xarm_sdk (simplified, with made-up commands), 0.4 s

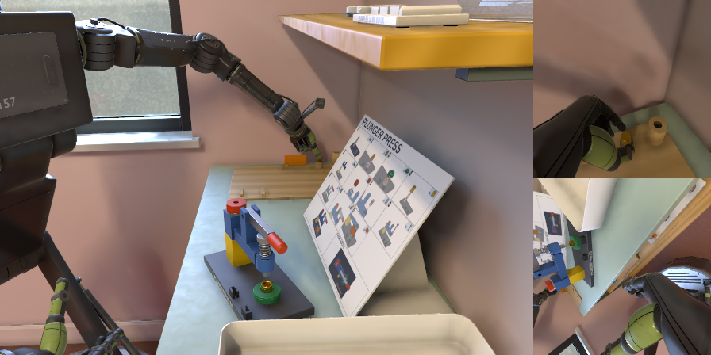R 417 -187 102, -41 90 17, 33 32 -89, 96, tips 15 -12 123, 21 106 124, 4 106 125, -13 107 122, -28 104 102. L 408 743 57, 44 25 -86, 50 -87 0, 12, tips 15 -29 124, 15 -68 125, 6 -43 74, -10 -40 66, -22 -39 59. Base. Camera 888 -500 504, -44 82 -37, 88 47 -3
right.set_servo_cartesian([417.3, -187.0, 101.8, -79.2, -25.1, 19.7])
right.set_gripper_position(850)
right.move_thumb(14.9, -12.0, 123.1)
right.move_index(21.1, 105.6, 124.2)
right.move_middle(3.9, 106.3, 125.3)
right.move_ring(-12.5, 106.7, 121.6)
right.move_little(-28.1, 104.4, 102.2)
left.set_servo_cartesian([408.2, 743.1, 56.6, 179.8, -30.2, 30.2])
left.set_gripper_position(103)
left.move_thumb(14.9, -28.8, 124.2)
left.move_index(15.0, -67.7, 125.0)
left.move_middle(6.5, -43.3, 74.0)
left.move_ring(-9.7, -40.3, 65.8)
left.move_little(-21.5, -39.3, 59.4)
base.move(0.0, 0.0, 0.0)

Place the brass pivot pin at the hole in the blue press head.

right.set_servo_cartesian([417.3, -186.8, 101.9, -79.1, -25.1, 19.6])
left.set_servo_cartesian([408.2, 743.0, 56.7, 179.8, -30.2, 30.2])
left.set_gripper_position(29)
left.move_thumb(15.0, -35.1, 124.2)
left.move_index(14.9, -62.3, 125.1)
left.move_middle(6.4, -43.4, 74.0)
left.move_ring(-9.8, -40.1, 65.0)
left.move_little(-21.4, -39.3, 59.5)
base.move(0.0, 0.1, 0.0)
